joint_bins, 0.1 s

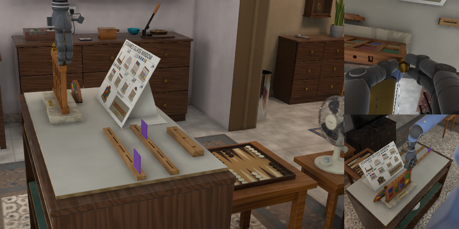R joints 131 37 -120 133 -66 20 -92, 559 -158 262, 0 0 -100, 7 -100 0, 13, tips 0 -17 177, 15 15 178, -15 21 178. Torso joints 687. Base. Camera 349 -1748 610, 36 87 -34, 93 -37 4

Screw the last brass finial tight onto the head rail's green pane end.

128 128 128 128 128 128 164 0 128 128 128 128 128 128 128 128 128 128 128 128 128
